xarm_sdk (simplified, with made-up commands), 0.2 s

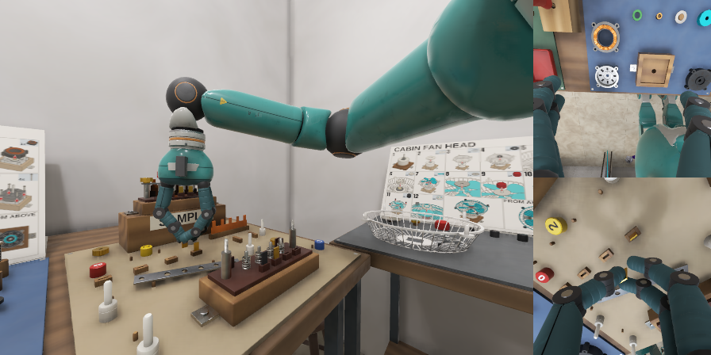R 505 -216 51, 1 4 -100, -59 -81 -4, 0, tips 0 -5 144, 12 13 147, -12 3 143. L 424 286 271, 0 0 -100, 0 -100 0, 126, tips 0 75 145, 12 -74 147, -12 -74 147. Base. Head -46 1. Camera 159 -65 158, 70 -72 -2, -72 -70 0
right.set_servo_cartesian([505.3, -215.5, 51.2, -177.9, 0.6, -35.8])
right.set_gripper_position(0)
right.move_thumb(0.0, -5.0, 143.8)
right.move_index(11.5, 13.4, 146.8)
right.move_middle(-11.5, 2.7, 142.6)
left.set_servo_cartesian([423.8, 285.8, 271.5, 179.9, 0.0, 0.0])
left.set_gripper_position(850)
left.move_thumb(0.0, 75.1, 145.4)
left.move_index(11.5, -74.0, 146.6)
left.move_middle(-11.5, -74.0, 146.6)
base.move(0.0, 0.0, 0.0)
head.move(-45.9, 1.3)

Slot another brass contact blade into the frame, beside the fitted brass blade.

right.set_servo_cartesian([464.7, -237.6, 64.3, -175.1, 2.1, -35.8])
right.move_thumb(0.0, 2.0, 141.8)
right.move_index(11.5, 13.3, 146.9)
right.move_middle(-11.5, -7.5, 137.2)
left.set_servo_cartesian([423.5, 285.4, 271.7, 180.0, 0.0, 0.0])
base.move(0.1, -0.2, 0.0)
head.move(-45.8, 1.4)
